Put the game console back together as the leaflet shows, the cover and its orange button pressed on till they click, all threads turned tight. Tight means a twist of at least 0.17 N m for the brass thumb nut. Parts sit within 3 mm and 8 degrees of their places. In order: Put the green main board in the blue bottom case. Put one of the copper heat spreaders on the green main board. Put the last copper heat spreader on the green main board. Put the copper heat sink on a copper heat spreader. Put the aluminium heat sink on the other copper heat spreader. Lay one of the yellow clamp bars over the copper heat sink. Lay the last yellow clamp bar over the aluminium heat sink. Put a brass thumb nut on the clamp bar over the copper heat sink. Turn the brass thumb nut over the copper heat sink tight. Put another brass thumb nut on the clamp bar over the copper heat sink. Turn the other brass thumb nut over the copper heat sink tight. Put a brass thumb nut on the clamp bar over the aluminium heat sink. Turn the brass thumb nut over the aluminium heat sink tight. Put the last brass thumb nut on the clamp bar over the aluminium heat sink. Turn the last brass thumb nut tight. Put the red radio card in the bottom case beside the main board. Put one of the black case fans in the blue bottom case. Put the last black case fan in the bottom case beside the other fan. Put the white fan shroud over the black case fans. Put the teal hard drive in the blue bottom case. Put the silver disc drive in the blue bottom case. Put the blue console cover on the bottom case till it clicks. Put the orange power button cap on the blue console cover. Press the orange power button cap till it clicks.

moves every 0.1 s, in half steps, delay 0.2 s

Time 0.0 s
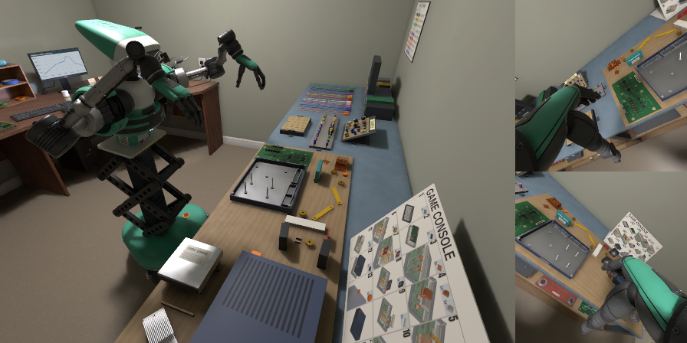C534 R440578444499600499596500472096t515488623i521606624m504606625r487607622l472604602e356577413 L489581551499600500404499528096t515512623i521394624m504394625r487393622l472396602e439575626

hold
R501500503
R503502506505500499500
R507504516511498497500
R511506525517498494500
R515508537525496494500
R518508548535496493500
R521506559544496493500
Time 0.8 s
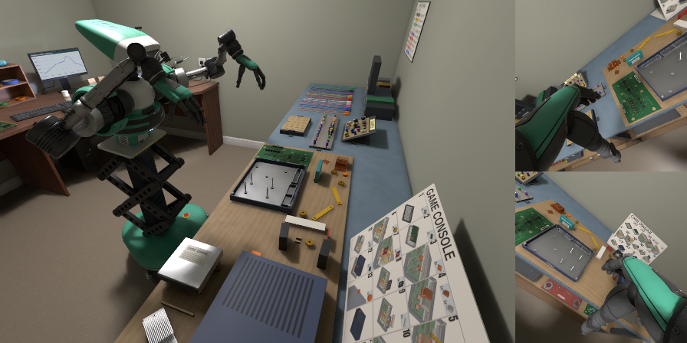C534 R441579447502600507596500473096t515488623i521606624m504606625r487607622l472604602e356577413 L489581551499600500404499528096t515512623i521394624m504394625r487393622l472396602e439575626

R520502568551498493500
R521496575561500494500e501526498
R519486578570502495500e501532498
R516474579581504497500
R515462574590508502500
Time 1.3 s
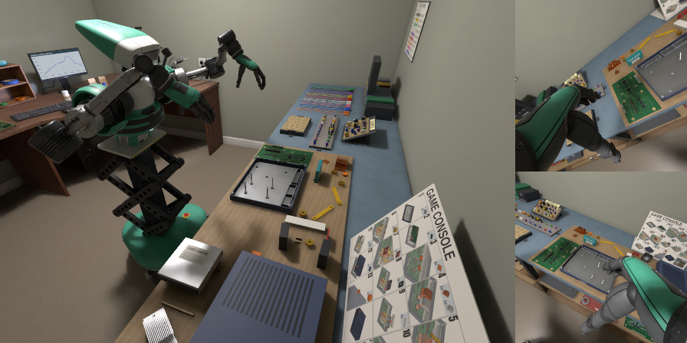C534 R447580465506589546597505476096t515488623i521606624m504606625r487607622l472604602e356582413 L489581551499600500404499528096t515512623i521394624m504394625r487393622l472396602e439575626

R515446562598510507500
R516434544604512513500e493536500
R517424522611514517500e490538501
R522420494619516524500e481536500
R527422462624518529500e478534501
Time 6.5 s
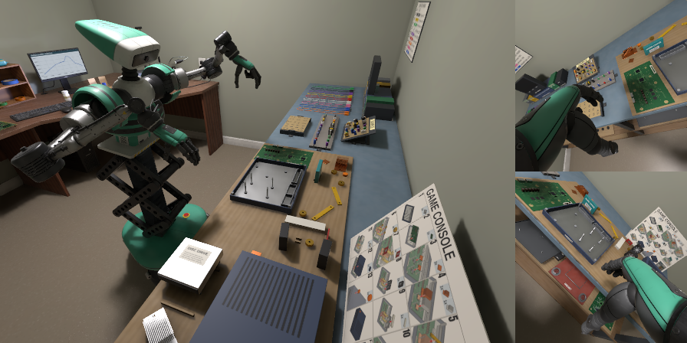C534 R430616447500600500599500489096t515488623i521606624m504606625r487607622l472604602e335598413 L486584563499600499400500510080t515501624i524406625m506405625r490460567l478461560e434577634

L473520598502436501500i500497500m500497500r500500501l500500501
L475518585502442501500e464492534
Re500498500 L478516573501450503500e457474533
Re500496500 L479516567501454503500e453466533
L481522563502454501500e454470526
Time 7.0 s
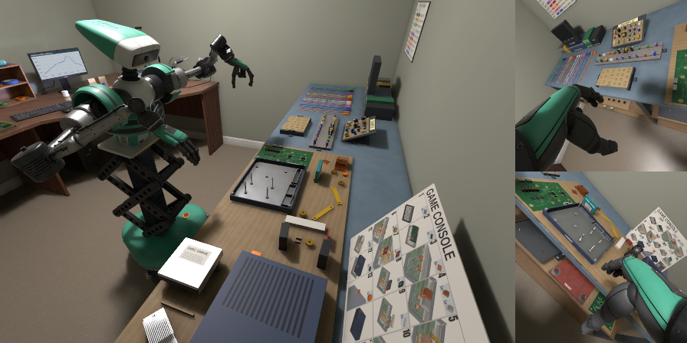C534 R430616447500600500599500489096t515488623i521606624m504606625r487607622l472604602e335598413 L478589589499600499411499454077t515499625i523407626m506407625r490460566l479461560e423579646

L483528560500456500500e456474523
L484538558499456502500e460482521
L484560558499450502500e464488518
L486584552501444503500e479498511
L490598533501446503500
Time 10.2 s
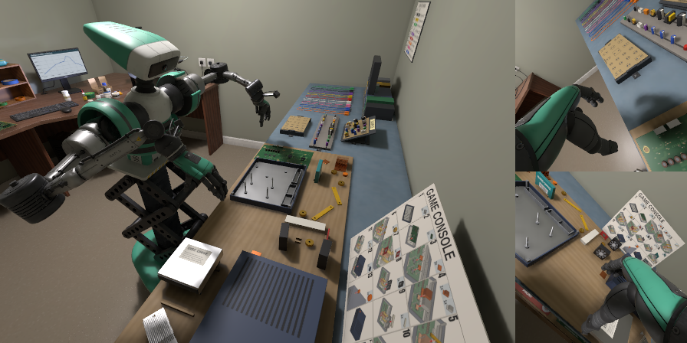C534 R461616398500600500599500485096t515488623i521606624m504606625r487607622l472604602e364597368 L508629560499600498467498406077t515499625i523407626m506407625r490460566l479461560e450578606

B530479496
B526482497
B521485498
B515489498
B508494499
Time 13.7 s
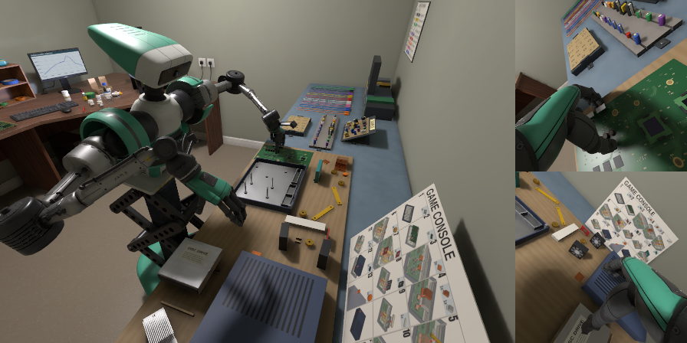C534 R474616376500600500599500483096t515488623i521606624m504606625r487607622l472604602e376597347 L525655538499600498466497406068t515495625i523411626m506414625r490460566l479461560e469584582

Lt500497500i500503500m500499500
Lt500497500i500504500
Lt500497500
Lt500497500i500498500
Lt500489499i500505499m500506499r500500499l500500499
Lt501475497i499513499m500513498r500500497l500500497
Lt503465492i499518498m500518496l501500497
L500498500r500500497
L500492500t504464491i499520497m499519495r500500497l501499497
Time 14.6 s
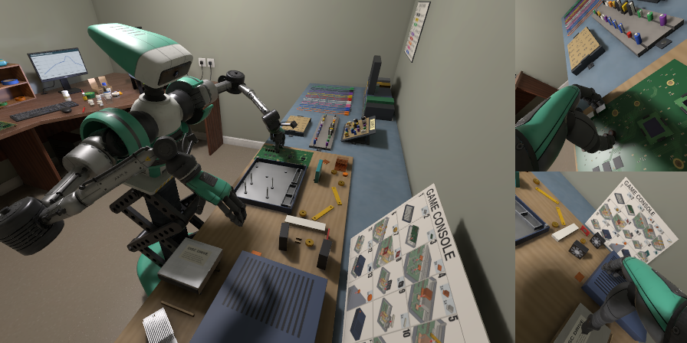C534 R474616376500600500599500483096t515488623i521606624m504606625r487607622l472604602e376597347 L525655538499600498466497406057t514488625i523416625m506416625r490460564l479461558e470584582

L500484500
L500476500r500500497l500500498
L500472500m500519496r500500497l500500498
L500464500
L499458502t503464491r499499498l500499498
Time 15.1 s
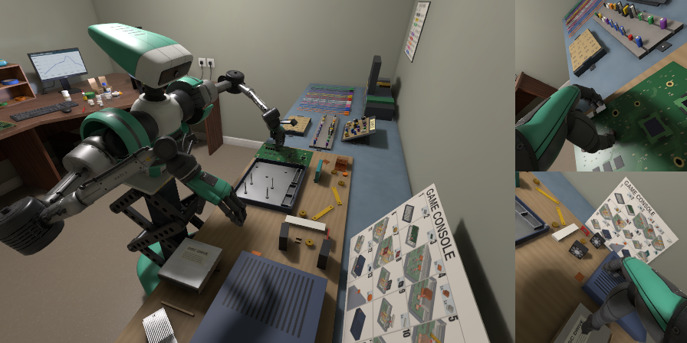C534 R474616376500600500599500483096t515488623i521606624m504606625r487607622l472604602e376597347 L525652538499600498466498406056t515488625i524417625m506417625r491460560l479460554e469584583

L500456500
L500456500
L498460499r500499499l500499499
L498468499
L500480500
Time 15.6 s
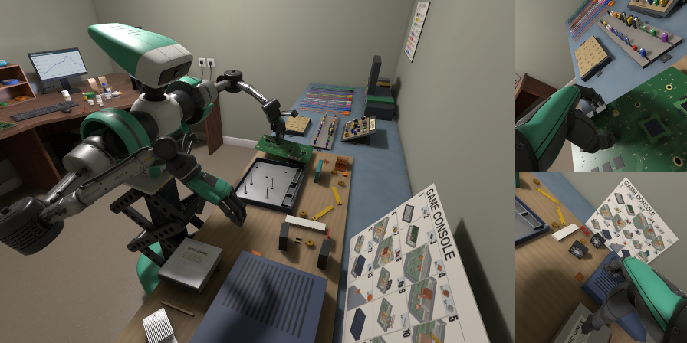C534 R474616376500600500599500483096t515488623i521606624m504606625r487607622l472604602e376597347 L525642538499600498466498406056t516488625i524417625m507417625r490459557l479459552e468583584

Lr500499499
hold
hold
L499482495
L497468485
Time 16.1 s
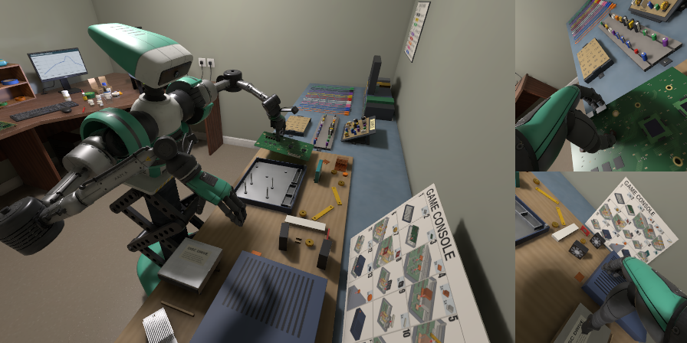C534 R474616376500600500599500483096t515488623i521606624m504606625r487607622l472604602e376597347 L525639538499600498466498406056t516488625i524417625m507417625r490458556l478459551e467583584

L496466463498504499500
L495476446498510499500
L494488443497522498500
L496494449497532498500
L495496458498538496500e504494498
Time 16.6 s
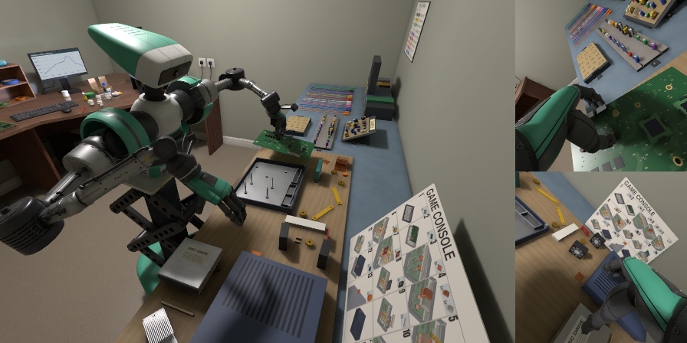C534 R474616376500600500599500483096t515488623i521606624m504606625r487607622l472604602e376597347 L524633530499600498462498408056t516488625i524417625m507417625r490458556l478459551e471580581

L494498459498538496500e499494502
L495498462496538495500e497498505
L495498465495538497500e491504507
L496496467495538497500e490506508
L498496468495538497500e490506508
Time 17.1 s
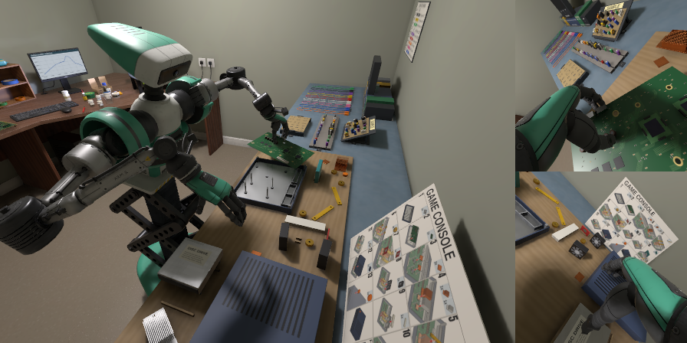C534 R474616376500600500599500483096t515488623i521606624m504606625r487607622l472604602e376597347 L523633518501600496433498426056t516488625i524417625m507417625r490458556l478459551e473578580

L498496468497538498500e489506510
L497496470497538498500e488506509
L497498470495538497500e487506511
L497498470495538497500
L495498469496538500500
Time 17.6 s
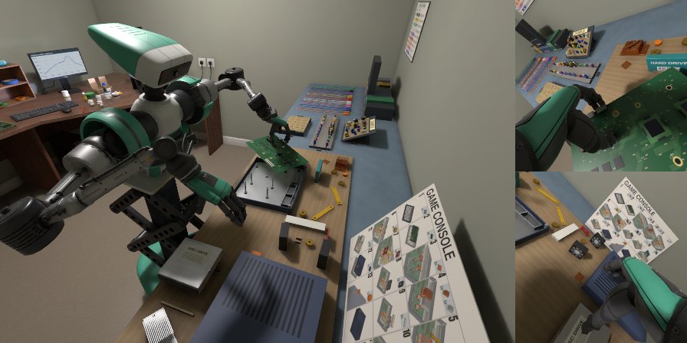C534 R474616376500600500599500483096t515488623i521606624m504606625r487607622l472604602e376597347 L522633510501600493412498453056t516488625i524417625m507417625r490458556l478459551e470580581

L495496469496538500500
L498496468496538500500
L498498468494538499500
L499498467494538499500
L497496466496538500500
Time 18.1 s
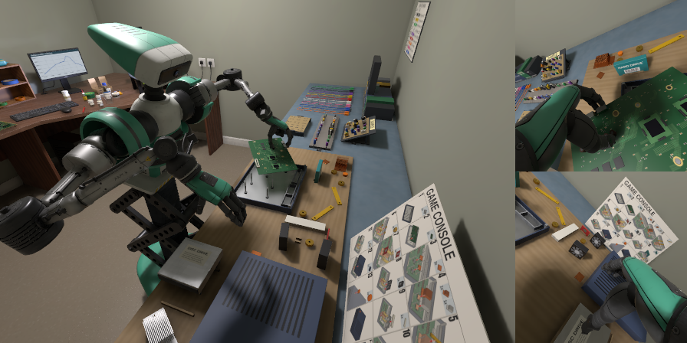C534 R474616376500600500599500483096t515488623i521606624m504606625r487607622l472604602e376597347 L522633501499600491401498486056t516488625i524417625m507417625r490458556l478459551e468581583

L496496463495538501500
L496498460495538501500
L496498456496538502500
L496496451497536501500
L495496441497524501500e538478471
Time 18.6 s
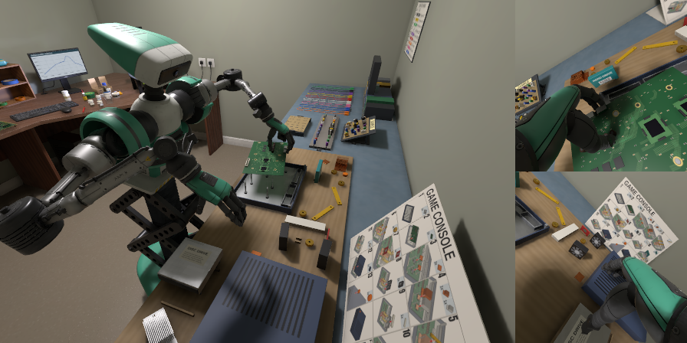C534 R474616376500600500599500483096t515488623i521606624m504606625r487607622l472604602e376597347 L521633492495599488402498521056t516488625i524417625m507417625r490458556l478459551e468581583

L493498433497510501500e548470459
L494498436e545470455
L495498450
L497496473
hold
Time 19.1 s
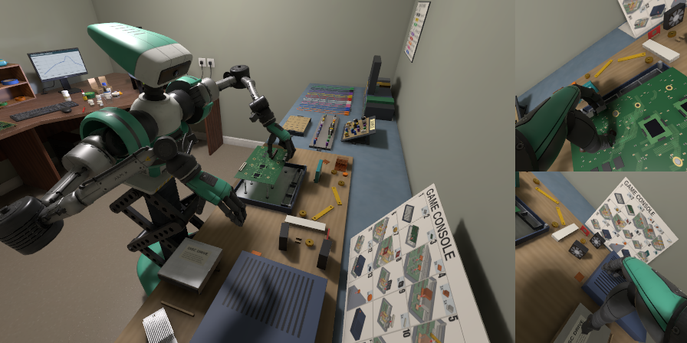C534 R474616375500600500599500483096t515488623i521606624m504606625r487607622l472604602e376597347 L520633476493599488406498535056t516488625i524417625m507417625r490458556l478459551e478576575

hold
hold
L497510498498500503500
L494522494497500505500
L495528497
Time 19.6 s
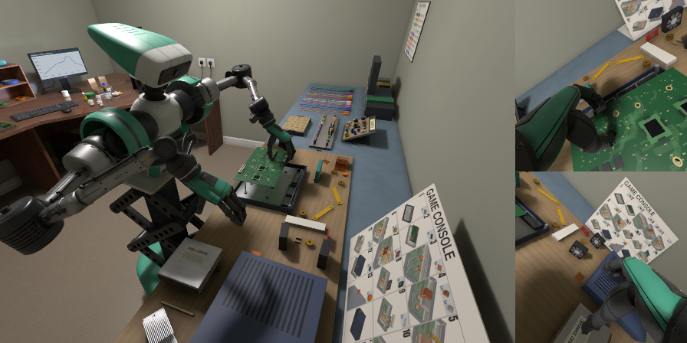C534 R474616376500600500599500483096t515488623i521606624m504606625r487607622l472604602e376597347 L519633474493599488406498535056t516488625i524417625m507417625r490458556l478459551e480574572

L497526501500500504500
L497514501t502464491m499518497
hold
L498498499
hold
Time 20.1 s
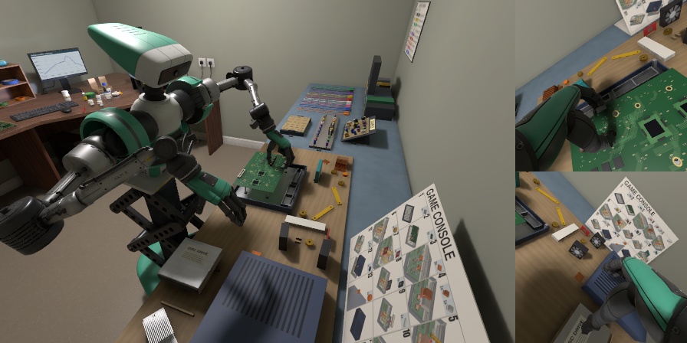C534 R474616376500600500599500483096t515488623i521606624m504606625r487607622l472604602e376597347 L519639473490599487406495535056t516488625i524417625m507417625r490458556l478459551e481576571

hold
L500498500498500499500
L501500498
L501504498
L500508500
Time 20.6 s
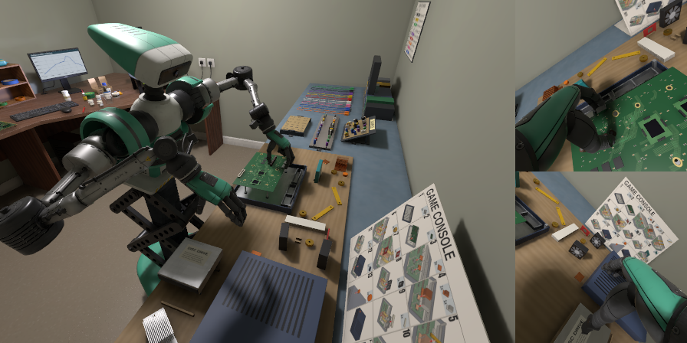C534 R474616376500600500599500483096t515488623i521606624m504606625r487607622l472604602e376597347 L519639473491599486406496535056t515488625i524417625m506417625r490458556l478459551e481576571

L500508500
L500504500
L500502500
L499504502
L499506502
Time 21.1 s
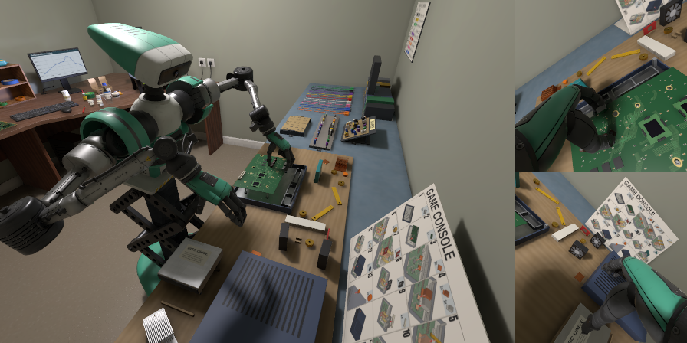C534 R474616376500600500599500483096t515488623i521606624m504606625r487607622l472604602e376597347 L519641473491599486406496535056t515488625i524417625m506417625r490458556l478459551e482577571

L500508500
L498510499
L498510499
L500508500
L500508500
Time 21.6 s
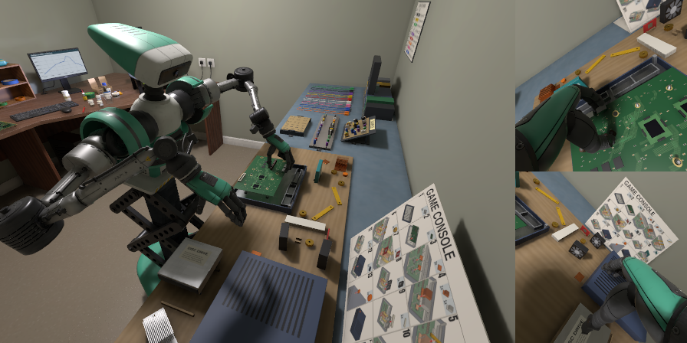C534 R474616376500600500599500483096t515488623i521606624m504606625r487607622l472604602e376597347 L519643473491599486406496535056t515488625i524417625m506417625r490458556l478459551e482578571

L499508502
L499510502
L500510500e503496495
L498510499
L500508500
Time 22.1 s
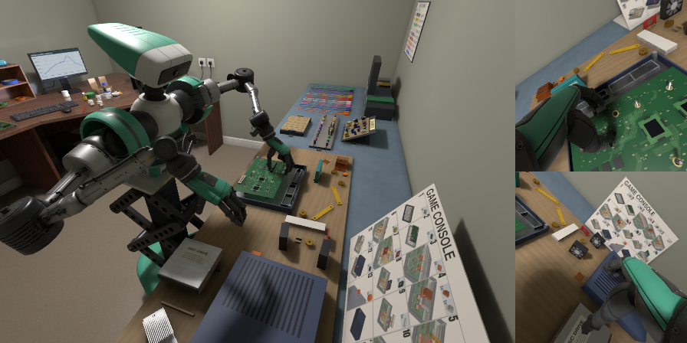C534 R474616376500600500599500483096t515488623i521606624m504606625r487607622l472604602e376597347 L519647473491599486406496535056t515488625i524417625m506417625r490458556l478459551e482579570

L499508502
L499508502
L498510499
L498510499
L500508500
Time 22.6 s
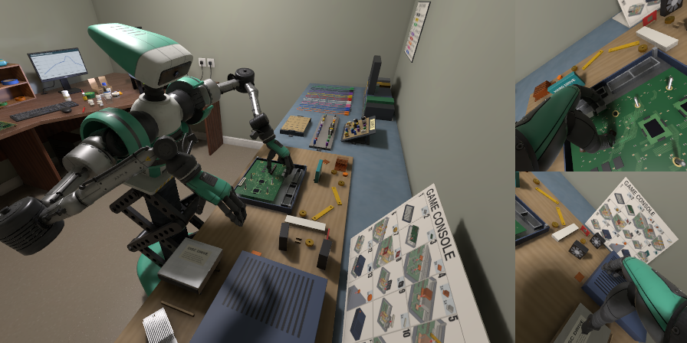C534 R474616376500600500599500483096t515488623i521606624m504606625r487607622l472604602e376597347 L519649473491599486406496535056t515488625i524417625m506417625r490458556l478459551e483579570

L500506500
L500504500
L500504500
L500504500
hold
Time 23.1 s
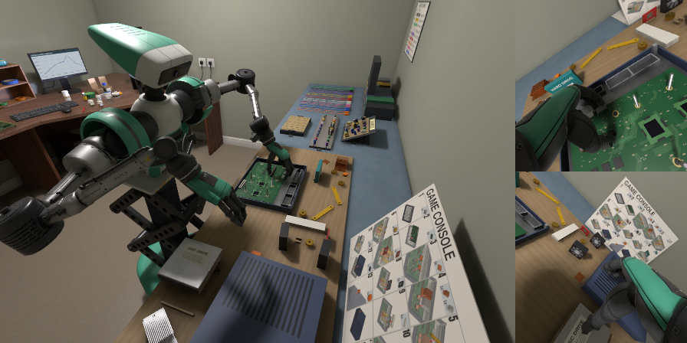C534 R474616376500600500599500483096t515488623i521606624m504606625r487607622l472604602e376597347 L519652473491599486406496535056t515488625i524417625m506417625r490458556l478459551e483580569

L500498500
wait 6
Ri499500500m500495500r500499500
Ri497500500m500471496r500482501l500494503
Ri496500500m501447477r501452490l503467507
Ri496500500m502449460r502439461l507441489
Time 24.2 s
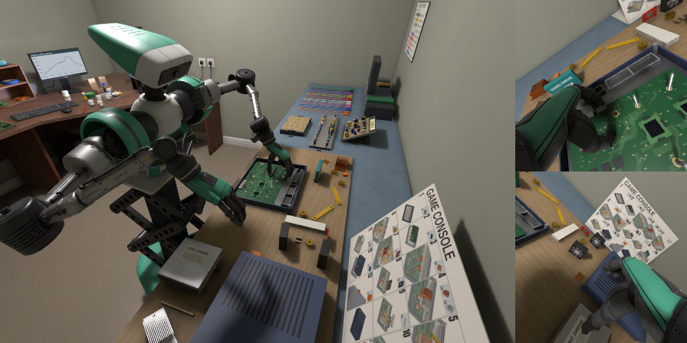C534 R474616376500600500599500483096t515488623i520606624m504602625r488605622l472604602e376597347 L519652473491599486406496535056t515488625i524417625m506417625r490458556l478459551e484580569

Ri497500500m502471457r502459450l507445459
Rm501491473r501485464l502473455
Rm500499490r501498482l500496472
Rm500499497l501501493
R502500501500498500500t500502501i500498501r500500495l501500496 Lt502470494i499516499m500514498
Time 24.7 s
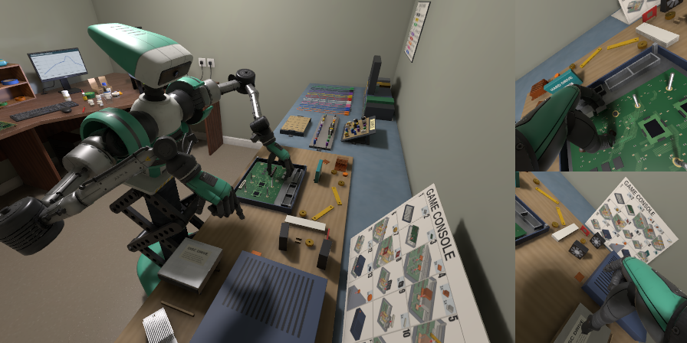C534 R474616376500600500599500483071t515488623i515604624m506544576r490540572l478538566e376597347 L519652473491599486406496535056t515488625i524417625m506417625r490458556l478459551e484580569

R512506500500478500500t500507501i500493501m500500499 L498500499500498500500t501488499i499506500m500506500
R526514499497456501500t500512501i500488501 Lt500501500i500499500m500499500
R534520497496438500500t500513501i500487497 L498498499t500501500
R538520499496428500500i500489491 Lt500501500i500498500m500499500
R532520500497424498500i500488484 L500492500t500501500i500498500m500498500
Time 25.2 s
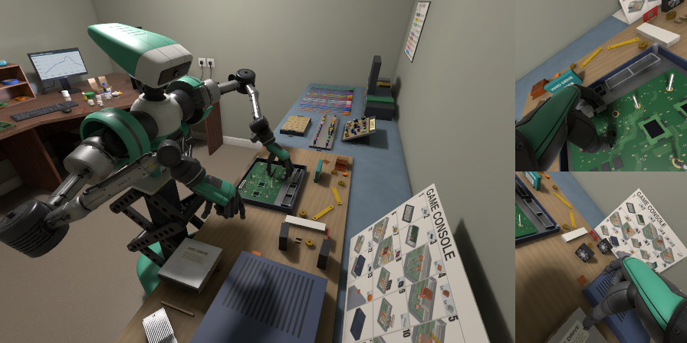C534 R477618375500600499600500504057t515496624i515593625m506544574r490540566l479539560e378600347 L519652473491599487406496534060t515490625i524416626m506416625r490458556l478459551e484580569

R530518501497424498500t500501497i501489486 L500488500t501505500i500495500m500495500r500500501l500500501
R526520499498424496500t500505493i500497493 L499482502t501511499i500491500m500490500r500500503l500501503
R524522498498424496500t500511485i500497498 L499480502500502500500t500508500i500494500m500494500r500501503
R522522499498424496500t500511484i500498499 L499468502501504498500t500503500i500499500m500499500r500502506l501502505
R522522499496424495500t500508491i500501499 L500456504501508498500t500499500l500500503
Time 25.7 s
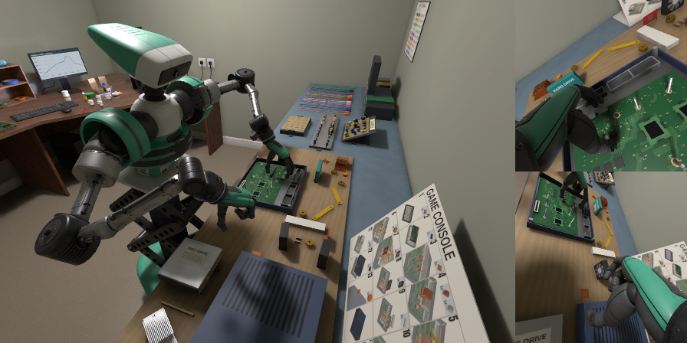C534 R485623375503600497575500566038t516508621i516577608m506544574r490540566l479539560e392611349 L519649473491599486406496534076t515498624i524407626m506408625r490458558l478459553e483579569

R519522500496424495500t500504501i501494498m500500499r500500499l500501499 L498444515504512498500t500498500m500501500r500501505l500500503
R519524500498424496500t500500499i500499500m501500500r500500501l500501500 L496436530506516497500r500500502l500500502
R517524499500424496500t500499499i500499500r500500501e562486513 L495436553508522495500r500500502
R516526500500424496500t501508496i501493498m500500498r500500499l500500499e554468506 L493440570509526493500l500500501
R514526499500424496500t501516494i502485494m500500497r500500497l501500497e551458504 L491450585507528492500l500500501
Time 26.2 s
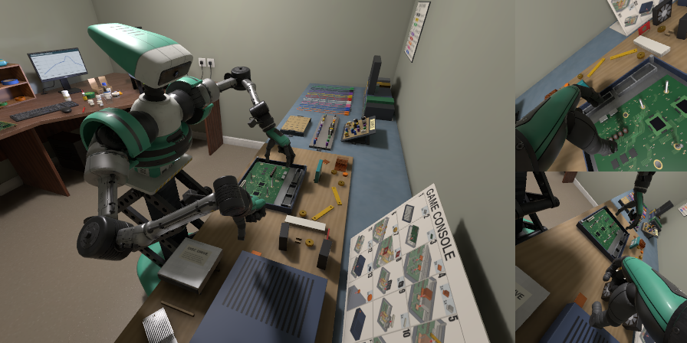C534 R491630375509600499515500599026t516517609i517573607m506544574r490540566l479540559e410615354 L518636477492599490410497544075t515498624i524408626m506408625r490460565l478460558e479577574

R513528498501424494500t500500499i499503501m500500501r500500501l500499500e552458507 L491462594507530492500
R511530497501424494500m500500502r500500502l500500501e551458512 L491470597507528492500
R511532497500424496500i498510503l500500502e551460516 L492474593509524493500
R510536499502424497500t500497500e552456519 L492478581506518494500l501501501
R510540499504426498500e549450520 L493482570504512498500
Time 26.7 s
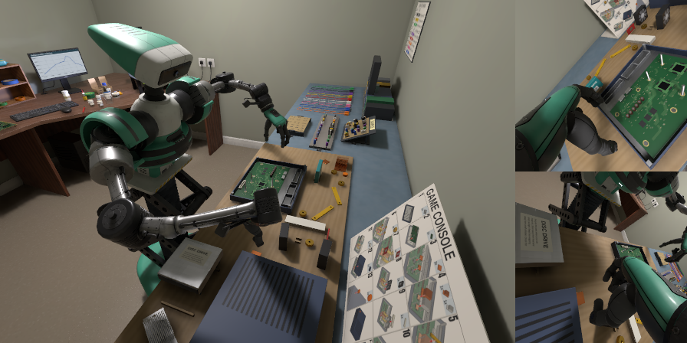C534 R495637375511599507448500586023t516521607i516573607m507544574r490540566l478539559e423605356 L516625501499600497424501565075t515498624i524408626m506408625r490460566l478460559e458586589

R508542498505430496500e543452521 L494484557
R504548498502436497500e538470522 L497488545
R501548498501458498500e524492519 L499492525
R500546500e510508511 L499498509
R500530500
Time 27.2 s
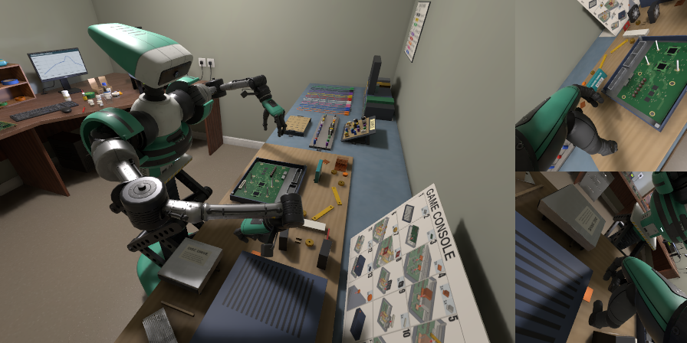C534 R496647375507599516410500544025t516519606i516575607m506544574r490540566l478539560e435595361 L515621515501600499429501570075t515498624i524408626m506408625r490460566l479461560e443595593

hold
hold
hold
hold
R500500500
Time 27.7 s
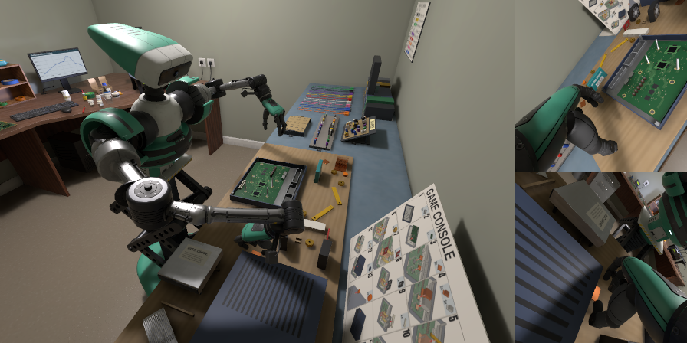C534 R496654375506598516407500537025t516519606i516575607m506544574r490540566l478539560e437596363 L515621516500600500429500570075t515498624i524408626m506408625r490460566l479461560e443595593

R497504501500498500500
R496508502
R497510501
R498510499
R500510500
R500512500
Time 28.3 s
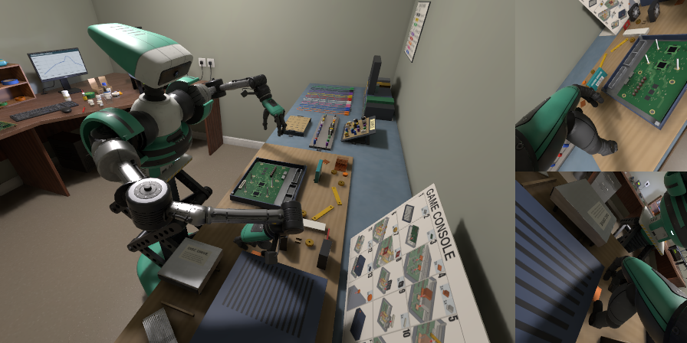C534 R496655375506598516407500536025t516519606i516575607m506544574r490540566l478539560e437596363 L515621516500600500429500570075t515498624i524408626m506408625r490460566l479461560e443595593

R500512500
R500510500
R500510500
R500510500
R497510501
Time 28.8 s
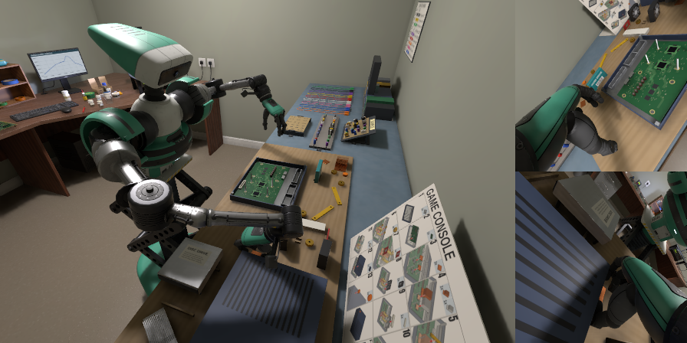C534 R496658375506598516407500536025t516519606i516575607m506544574r490540566l478539560e437598363 L515621516500600500429500570075t515498624i524408626m506408625r490460566l479461560e443595593

R499506502
R500500500
hold
hold
hold
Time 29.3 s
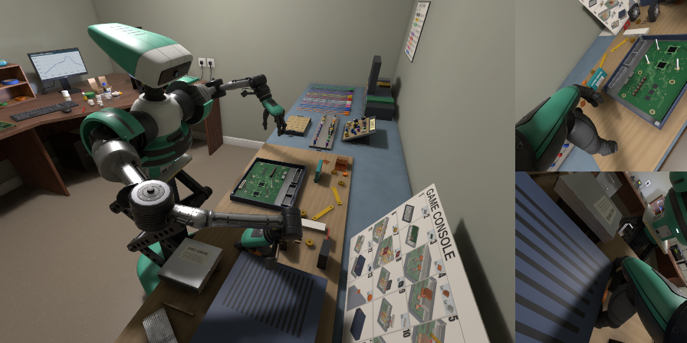C534 R496660375506599516407500536025t516519606i516574607m506544574r490540566l478539560e437598363 L515621516500600500429501570075t515498624i524408626m506408625r490460566l479461560e443595593

Ri500500501
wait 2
R500500500499500497500
R499500497
Rt501504500i501495500
hold
R500502500i501495500
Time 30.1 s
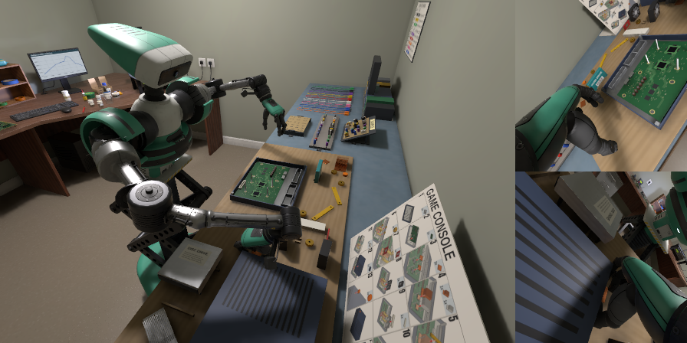C534 R496660375507598516407501536025t516519606i516574608m506544574r490540566l478539560e437598363 L515621516500600500429501570075t515498624i524408626m506408625r490460566l479461560e443595593

Ri500495500
Rt500503500i500495500
Ri500495500
Rt500503500i500495500
Rt500499500i500499500
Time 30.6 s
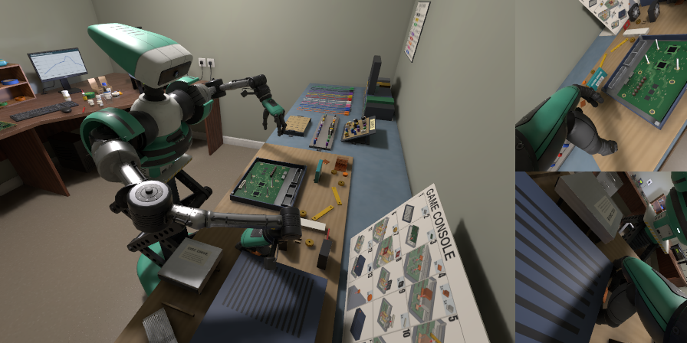C534 R496660375507598516407501536016t517524606i517567607m506544574r490540566l478539560e436598363 L515621516500600500429501570075t515498624i524408626m506408625r490460566l479461560e443595593

Rt500501499i500498499m500500499r500500499l501500499
Rt500503498i501497498m500500497r500500497l501500497
hold
Rt500504499i501496499m500500497r500500497l501500497
Rt500503499m500500497r500500497
Rm500500497r500500497l500500498
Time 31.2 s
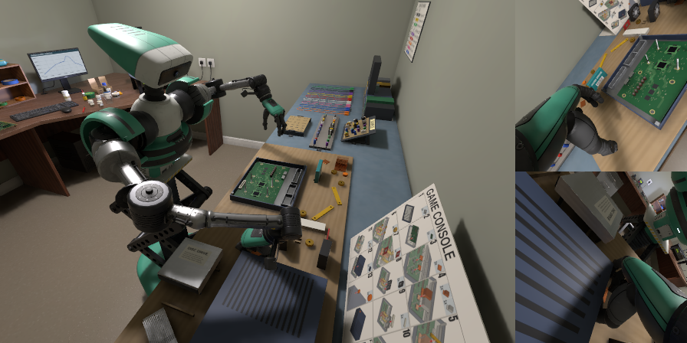C534 R496660375507598516407501536014t517526606i518567607m506544571r490540564l479539557e437598363 L515621516500600500429500570075t515498624i524408626m506408625r490460566l479461560e443595593

hold
R500500500m500500497r500501497l500501498
R498496499
R498490499
R500484500i500495498m500501498r500501499l500501499
R500474504500506500500
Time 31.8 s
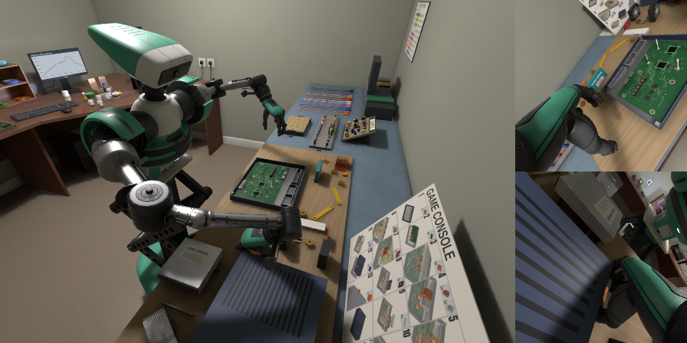C534 R496659375507598516407501536014t517526607i518567608m507544566r490540559l479540553e436598363 L515621516500600500429500570075t515498624i524408626m506408625r490460566l479461560e443595593

R500460512500514500500
R500456528500526500500r500501499
R500458551502538501500
R499470569502548501500
R500482579500554500500e468500479
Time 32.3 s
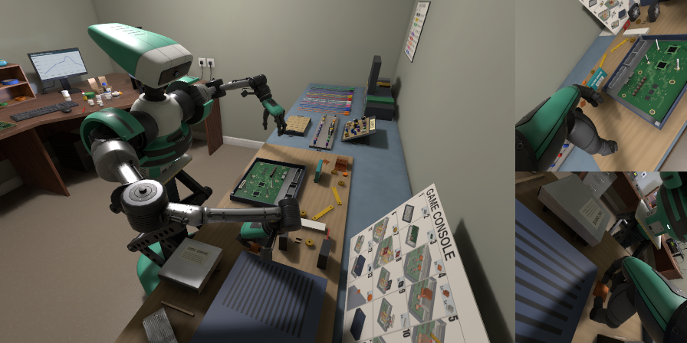C534 R496652378509598515411501545015t518526607i517566608m507545564r490541558l478541552e434596361 L515621516500600500429500570075t515498624i524408626m506408625r490460566l479461560e443595593

R500492583502558501500e467500478
R501496582502560501500
R500498579502560501500
R501498577503560499500
R500500579503560499500
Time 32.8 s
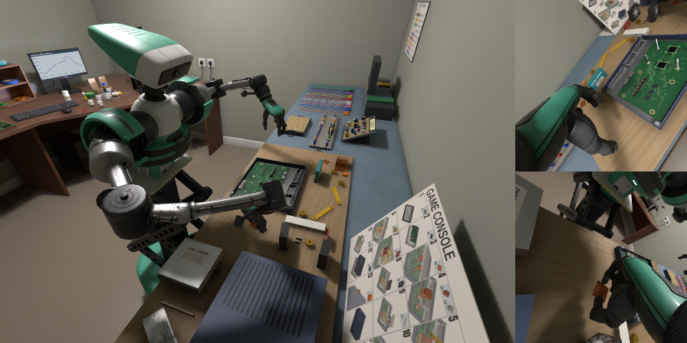C534 R496647397514599509442501582015t518526607i517566608m507545564r490542558l478541552e427597356 L515621516500600500429500570075t515498624i524408626m506408625r490460566l479461560e443595593

R500500579501560498500
R500500583501560498500e484490491
R500500586501560498500
R502500592501558498500
R502504594502554497500
